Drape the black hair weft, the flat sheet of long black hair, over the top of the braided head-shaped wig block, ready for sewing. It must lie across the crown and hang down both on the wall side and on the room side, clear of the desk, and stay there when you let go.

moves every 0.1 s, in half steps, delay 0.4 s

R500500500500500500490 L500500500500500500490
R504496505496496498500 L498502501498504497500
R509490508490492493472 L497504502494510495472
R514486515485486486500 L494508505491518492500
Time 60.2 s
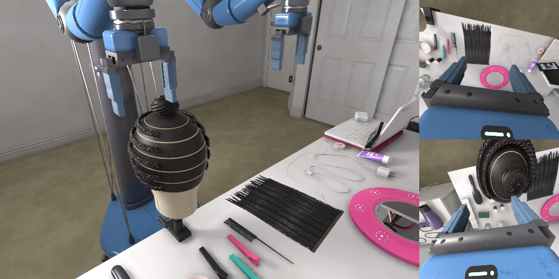C528 R466543363500600500578500562094e419508423 L551541430500600500578500562094e504507490

R519480518480482483460 L494510505489522488471
R521478522480480483468 L492512506488526487500
R523478525480478483481 L492512506488528487496
R533484531483476488500 L492512503493530490500
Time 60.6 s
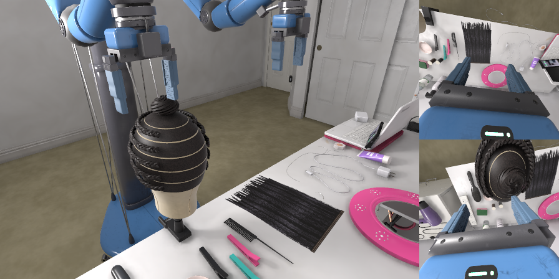C528 R468541365506600493574500567082e418512426 L550542430504600496583499556066e502511492

R543492538490474497500 L494512502500534493500
R552498543495472504500 L494512502504536495500
R553500545498472504500 L494514502505534496500
R552500546498474504500 L495512504505534496500
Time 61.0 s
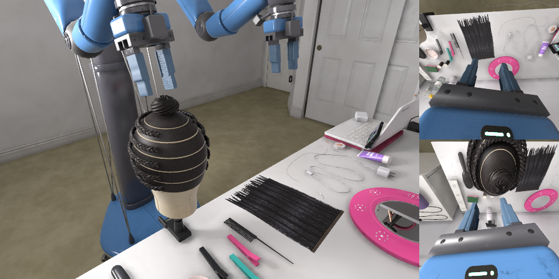C528 R473537369519596481564502577048e416518432 L549544431511599487591496540048e498518496

R550498547498474504500 L494510505505536496500
R550498547498472504500 L492508503505536496500
R550500547498472504500 L492510503505534496500
R549506546499472506500 L492512503505534496500
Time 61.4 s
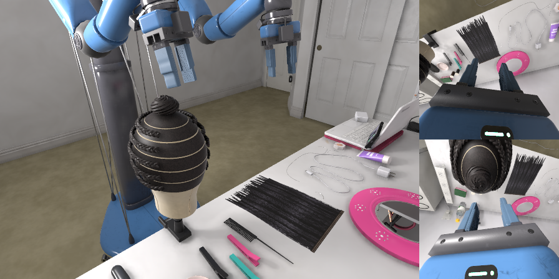C528 R485537380521596482545507589048e421519438 L547547432510599486599491511048e496521498

R548516544502472506500 L492512503506536498500
R545526541503472508500 L492510503508536501500
R544534539504472509500 L492512503510534503500
R544538539506474508500 L492512503508534504500
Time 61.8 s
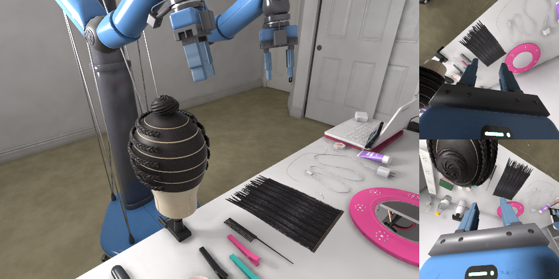C528 R496537391521597486524509597048e427517441 L546550432510599487598488484048e495522499

R544538539506474508500 L494512505508534504500
R541538539506472508500 L494512505510534503500
R541538539506472508500 L494512505510534503500
R540536537506474508500 L492510503508532504500
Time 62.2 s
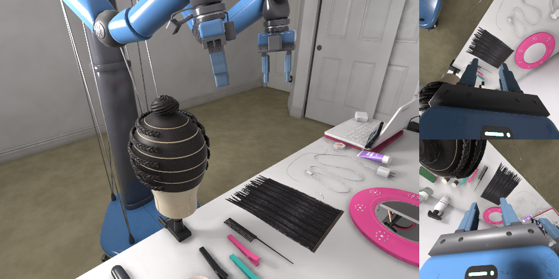C528 R506544400517598493503507600048e433513444 L544552433505600491590492457048e496521498

R537532533505478506500 L494508502508528504500
R525522524502484503500 L496506501506520501500
hold
hold
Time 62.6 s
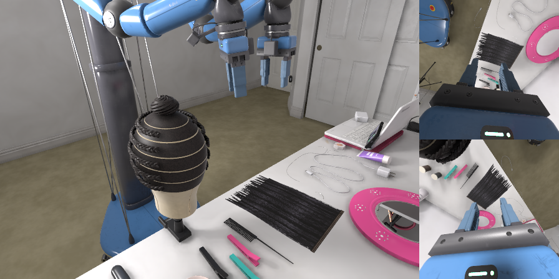C528 R515552407511599500484502599048e438508445 L543555434501600497578497437048e496520497

R497498500500500500500 L498498501
hold
hold
R501502502 L501502502
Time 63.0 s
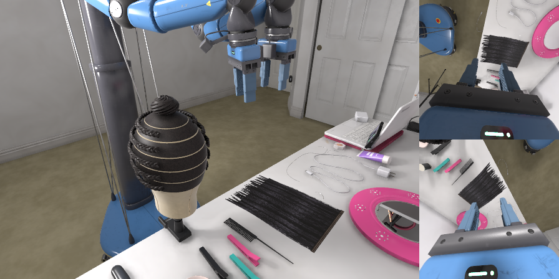C528 R519556411509600502475500597048e443502446 L543556434500600500570500429048e496519496

R501508502e500508500 L501508502e500508500
R500516500e500516500 L500516500e502516499
R500522500e500524500 L498522501e502524499
R500528500e500532500 L499528498e502532499
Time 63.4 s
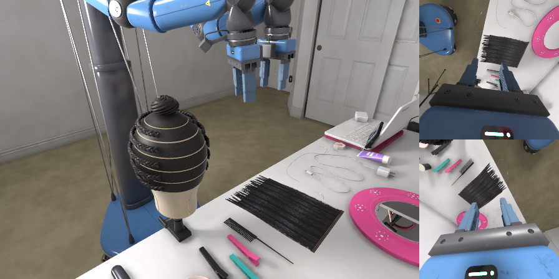C528 R519556411508600502475500597048e443502446 L542556434500600500570500429048e496519496

R500538500e500540500 L500538500e502538499
R500544500e500542500 L500544500e500542500
R500550500e500542500 L500550500e500542503
R498550501e500542500 L500550500e498542501
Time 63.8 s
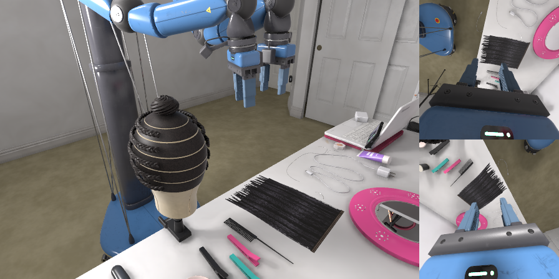C528 R519561411509600502475500597048e443507446 L542561434500600500570500429048e496524496

R498542501e500540500 L498544501e500540500
R500538500e500538500 L498538501e500540500
R500538500e500540500 L498538501e500540500
R498536501e500540500 L500536500e502540499
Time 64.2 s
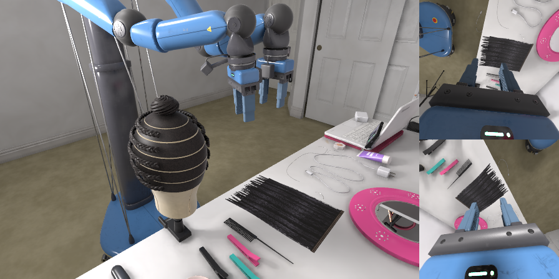C528 R519571411508600502475500597048e443514446 L543571434500600500570500429048e496531496

R498538501e500540500 L500538500e502538499
R500538500e500538500 L500538500e500538500
R500536500e500538500 L498536501e500538500
R500536500e500538500 L498534501e500538500
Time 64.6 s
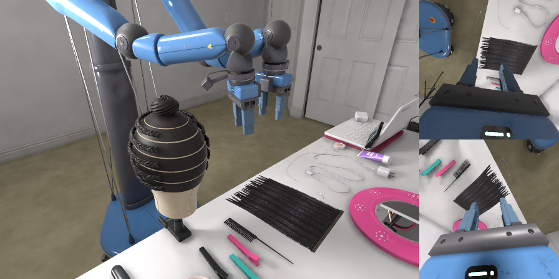C528 R519580411509600502475500597048e443522446 L542580434500600500570500429048e496540496

R498536501e500538500 L498536501e502538499
R498536501e500538500 L500538500e502538499
R500536500e500538500 L500538500e502538499
R500538500e500538500 L500536500e502538499
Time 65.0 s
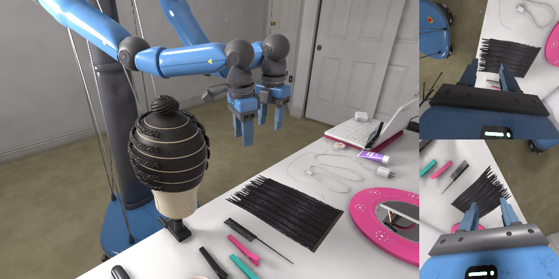C528 R519589411509600502475500597048e443533446 L542589434500600500570500429048e496551496

R500536500e500538500 L500536500e502538499
R500540500e500540500 L500540500e500540500
R500540500e500540500 L498540501e500542500
R498540501e500540500 L498540501e500540500
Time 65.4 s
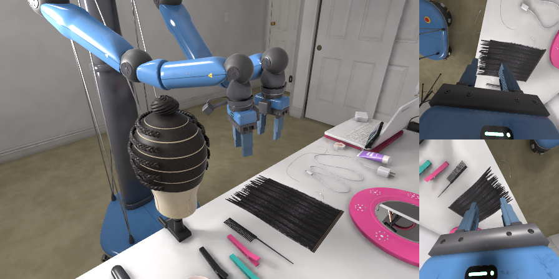C528 R519597411508600502475500597048e443540446 L542597434500600500570500429048e496557496

R500538500e500538500 L500538500e500538500
R500538500e500540500 L500538500e502538499
R500540500e500542500 L500540500e502540499
R498540501e500542500 L500540500e500542500
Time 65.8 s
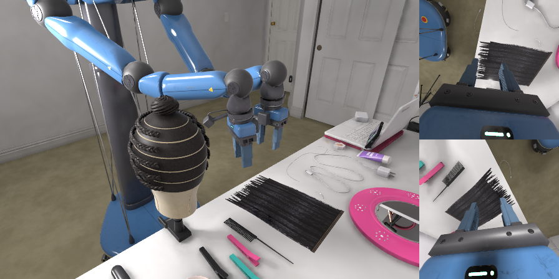C528 R519605411508600502475500597048e443548446 L542606434500600500570500429048e496566496

R498538501e500540500 L500538500e500540500
R500536500e500538500 L498536501e500538500
R500536500e500538500 L498536501e500538500
R500536500e500538500 L500536500e502538499
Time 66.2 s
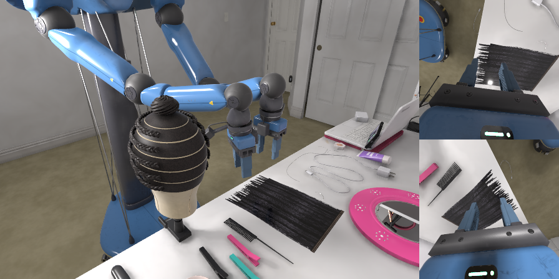C528 R519614411508600502475500597048e443557446 L542615434500600500570500429048e496575496

R500540500e500540500 L500540500e500540500
R500540500e500540500 L501540502e500540500
R500536500e500540500 L500536503e500540500
R498530501e500540500 L500530500e502538499
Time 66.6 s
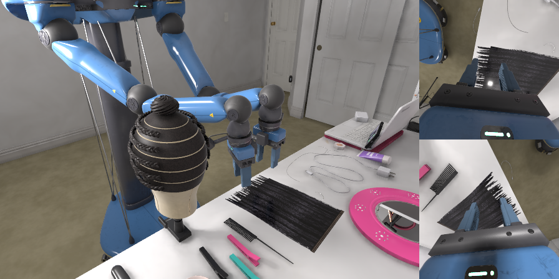C528 R519623411509600502475500597048e443566446 L542623434500600500570500429048e496584496

R498524501e500536500 L499524498e503534498
R500518500e500524500 L500516500e502522499
R500508500e500510500 L498508501e500510500
hold
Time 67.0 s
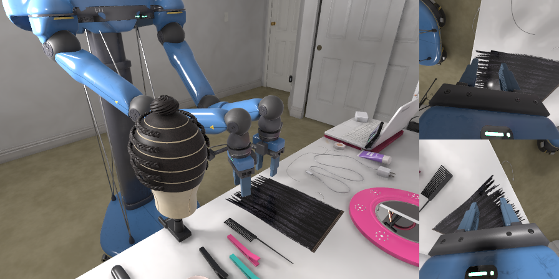C528 R519632411508600502475500597048e443577446 L543632434500600500570500429048e496595496

hold
hold
hold
R500504500 L500504500
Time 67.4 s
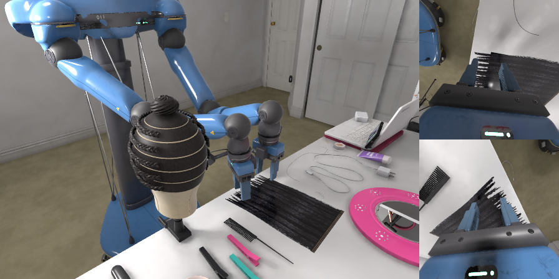C528 R519634411509600502475500597048e443580446 L542635434500600500570500429048e496598496

R501518502 L502518499
R503532500 L502532499
R502536499 L501536502
R502532499 L501522502
R502522499 L500504500
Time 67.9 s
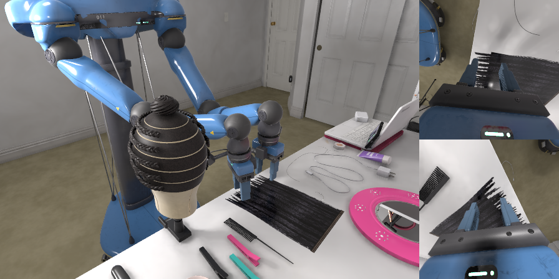C528 R519635411508600502475500597048e443580446 L542635434500600500570500429048e496598496

L502502499
R500516500 L503504498
R498514501 L503508498
hold
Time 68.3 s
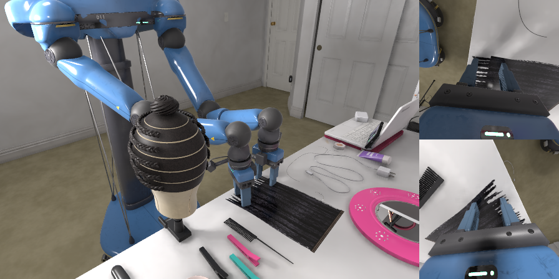C528 R520640411509600502475500597048e444578445 L543640434500600500570500429048e496598497

R498512501
hold
R500512500 L502508499500500500500
hold
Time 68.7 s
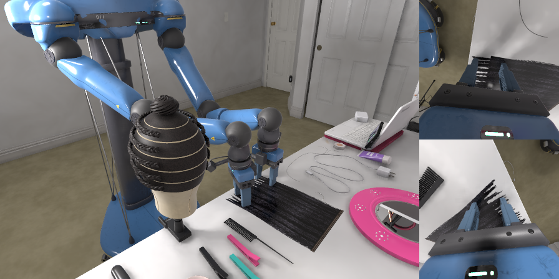C528 R519640411508600502475500597048e444578446 L543640434500600500570500429049e496598497

hold
R500512500500500500495 L502508499500500500495
hold
hold
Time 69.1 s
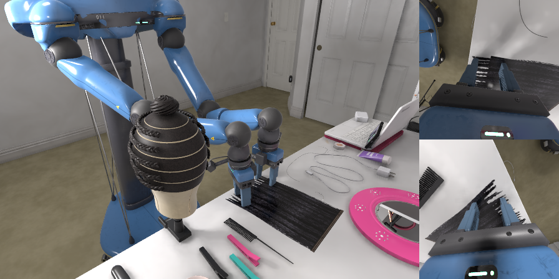C528 R520640411509600502475500597048e444579445 L543640434500600500570500429048e496598497

hold
hold
R500510500
R500510500500500500493 L502508499500500500494
R500512500
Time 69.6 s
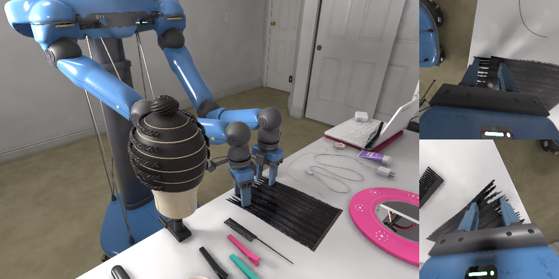C528 R520640411509600502475500597044e444579446 L543640434500600500570500429044e496598497

L502508499500500500497
hold
R499510498500500500493 L502508499500500500495
hold
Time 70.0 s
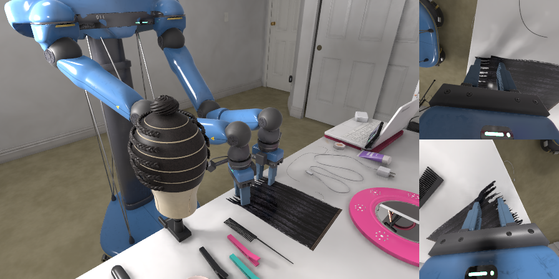C528 R520640411509600502475500597037e443579446 L543640434500600500570500429038e496598497

R499512498
hold
R499512498501500502493 L502508499500500500493
hold
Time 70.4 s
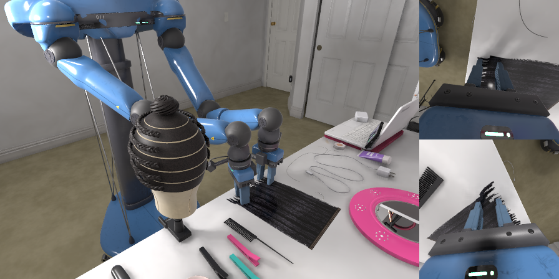C528 R519640411509600502475500597030e443579446 L543640434500600500570500429030e496598497

R499512498500500500497 L502510499500500500497
hold
R500512500500500500493 L502508499500500500493
hold
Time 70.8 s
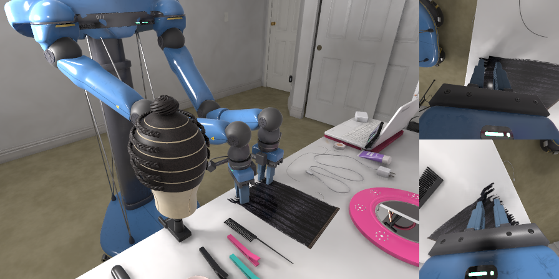C528 R520640411508600502475500597023e444578445 L543640434500600500570500429024e496598497

hold
hold
R499512498501500502494 L502508499500500500495
hold
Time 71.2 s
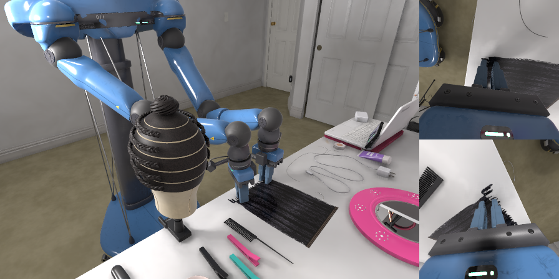C528 R520640411509600502475500597015e443579446 L543640434500600500570500429014e496598497

R499512498500500500497 L502508499500500500497
hold
R499512498500500500497 L503510500502500499497
hold
hold
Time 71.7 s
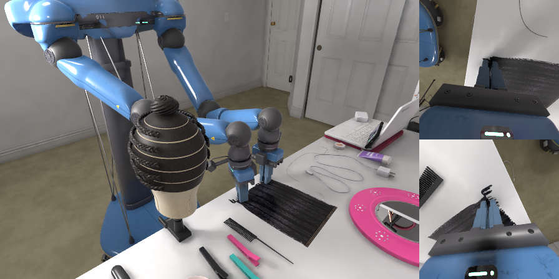C528 R520640411509600502475500597002e444578445 L543640434500600499570500429003e496598497

R499514498501500502504
hold
hold
L503508500501500502500
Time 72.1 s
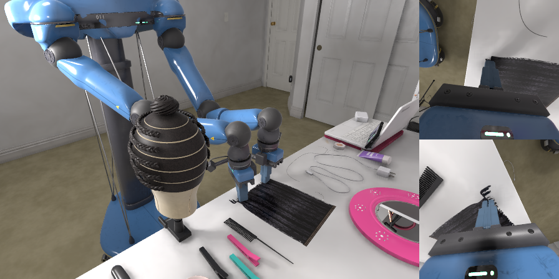C528 R520640411509600502475500597001e443579446 L543640434501600500570499429000e496598497

hold
hold
hold
L502498499
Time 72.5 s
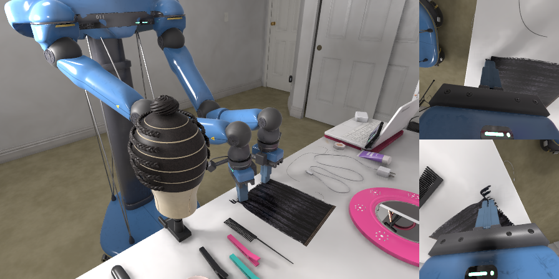C528 R520640411509600502475500597002e444578445 L543640434500600500570499429000e496598497

L501486502500498500540
L503482500500486500540
R497512500 L504486502500472500540
L505494504500466500540
L504502505500464500540
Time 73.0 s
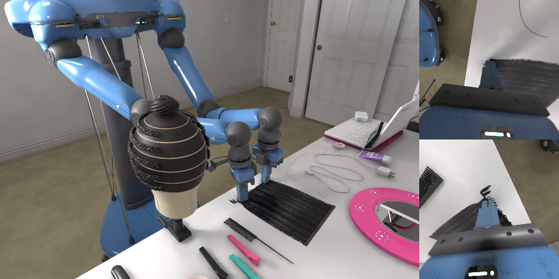C528 R520640411508600502475500597002e444578445 L543640434500600500570500429000e496598497

L504504505500464500540
L505504504500464500540
L504504502501464502540
L504504502501466502540
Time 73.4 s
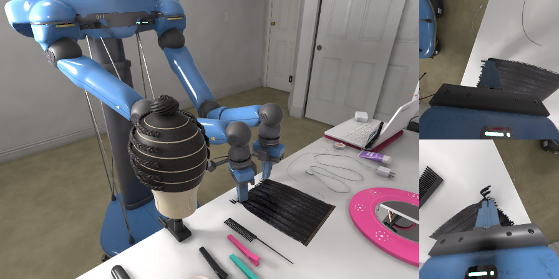C528 R520640411509600502475500597002e444579446 L543637435500600500582500442000e496598497

L505504504500466500527
L504506505500466500500
L504516505500468500500
L504522502500472500500
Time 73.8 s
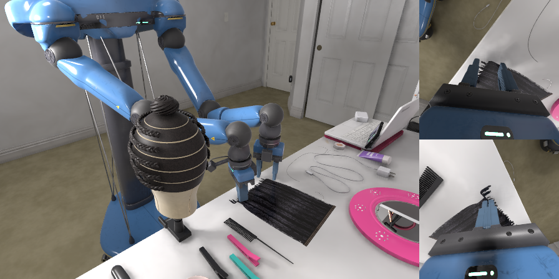C528 R520640411509600502475500597002e444579446 L544638436500600500595500470058e497598497

L503516500500484500500
hold
hold
L500508500
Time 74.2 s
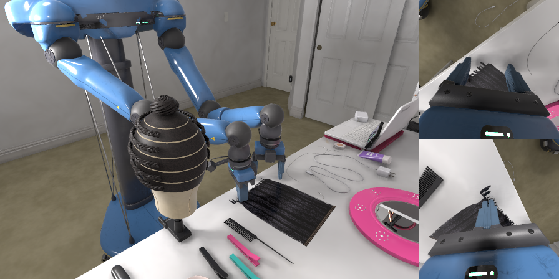C528 R520640411509600502475500597002e444579446 L545639437500600500600500492078e497599498

L500512500
L500514500
hold
L500512500
hold
L500510500502500499493
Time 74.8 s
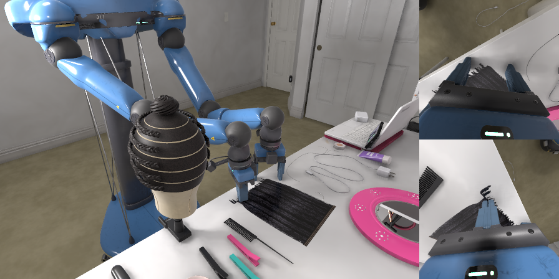C528 R520640411509600502475500597002e444579446 L545641437500600499600500499078e497599499

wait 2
L502510499500502500493
hold
L502510499500500500495
hold
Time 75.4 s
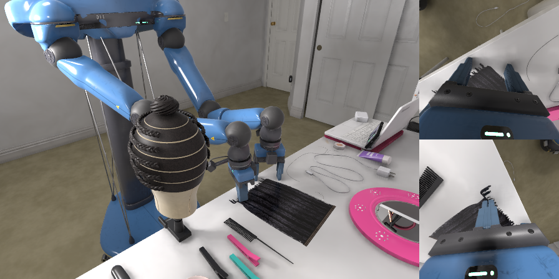C528 R520640411509600502475500597002e444579446 L545641437500600500600500500071e497599498

hold
L500510500500502500493
hold
L502508499500500500493
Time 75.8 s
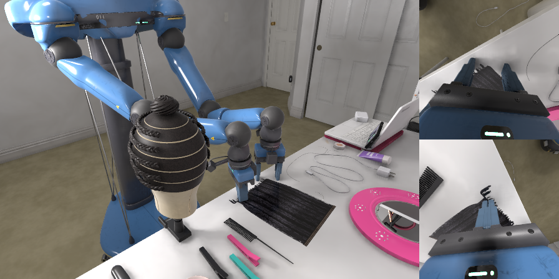C528 R520640411509600502475500597002e443579446 L545641437500600500600500500060e497599498

hold
L502510499500502500497
hold
L500510500500500500493
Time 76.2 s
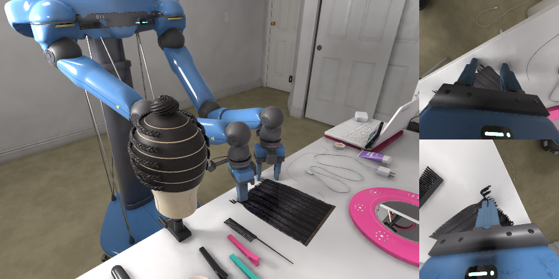C528 R520640411509600502475500597002e444579446 L545641437500600500600500500049e497599498

hold
L502508499500502500493
hold
L502510499500502500497
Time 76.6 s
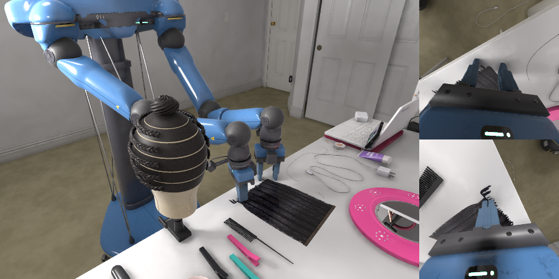C528 R520640411509600502475500597002e444579446 L545641437500600500600500500037e497599498

hold
L502510499500500500493
hold
L502510499500502500493
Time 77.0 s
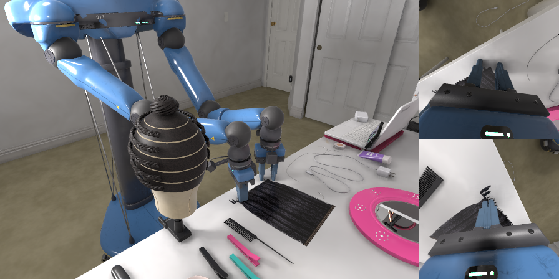C528 R520640411509600502475500597002e444579446 L545641437500600500600500500029e497599498

hold
L502512499500500500497
hold
L503510500500502500496
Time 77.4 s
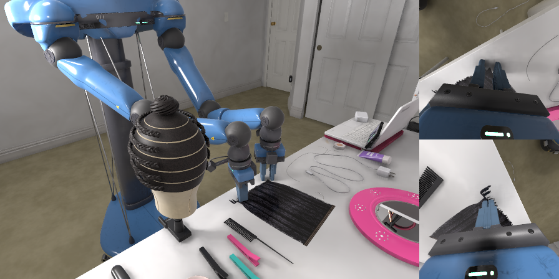C528 R520640411509600502475500597002e444579446 L545641437500600500600500500017e497599498

hold
L503510500500500500497
hold
L500510500500502500497
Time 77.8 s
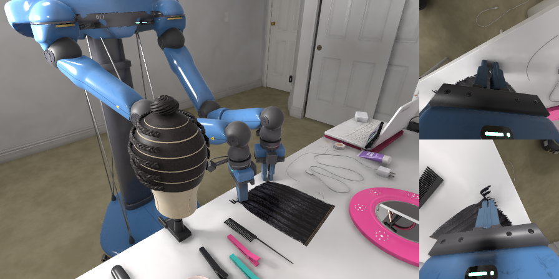C528 R520640411509600502475500597002e443579446 L545641437500600500600500500008e497599498

hold
hold
L502510499500500500504
hold
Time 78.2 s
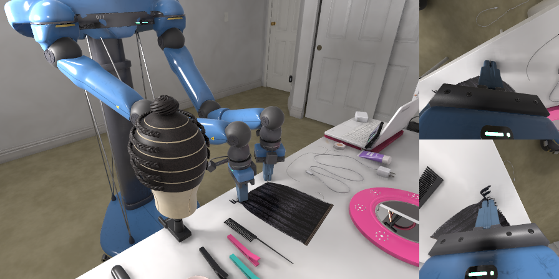C528 R520640411509600502475500597002e444579446 L545641437500600500600500500002e497599498

hold
hold
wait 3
L501508502
R499504498e498496501 L501502502e498496501
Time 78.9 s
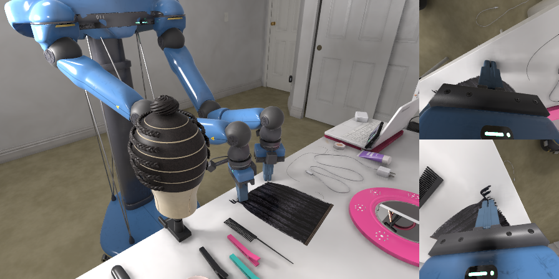C528 R520640411509600502475500597002e444579446 L545641437500600500600500500002e497599498

R499494498e498486501 L500492500e498484501
R500480500e498474501 L500478500e500472500
R498464501e498466501 L500464500e500462500
R498454501e498460501 L498454501e502458499
R498450501e498460501 L498448501e502456499
R500450500e498460501 L500450500e500456497
